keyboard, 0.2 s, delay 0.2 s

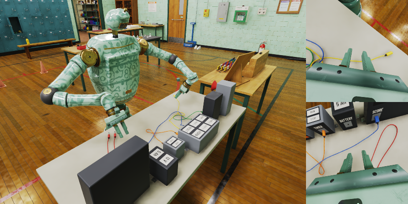R -167 613 778, 43 83 -37, -66 0 -75, 30. L 191 666 1345, -55 82 14, 27 1 96, 30. Base. Camera 754, -1 47 88, 100 1 0

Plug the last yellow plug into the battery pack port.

L> d3 f7 w41 e16
